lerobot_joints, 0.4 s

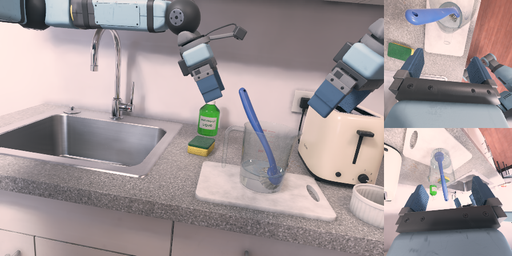R joints 79 18 -69 72 -86 82 -44, 706 -29 1158, -4 47 -88, -100 -9 0, 94. L joints 84 50 -85 106 80 -62 12, 636 212 1135, 35 -35 -87, -71 -71 0, 94. Torso joints 386. Camera 207 -271 1234, 59 76 -29, 80 -59 10
{"right_j1.pos": 78.6, "right_j2.pos": 18.2, "right_j3.pos": -69.2, "right_j4.pos": 72.2, "right_j5.pos": -86.3, "right_j6.pos": 82.4, "right_j7.pos": -44.1, "right_grip.pos": 100, "left_j1.pos": 84.2, "left_j2.pos": 49.8, "left_j3.pos": -84.9, "left_j4.pos": 106.1, "left_j5.pos": 80.4, "left_j6.pos": -62.4, "left_j7.pos": 12.4, "left_grip.pos": 100, "t1.pos": 385.5}

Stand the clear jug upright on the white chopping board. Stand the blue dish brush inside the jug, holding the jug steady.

{"done": true}
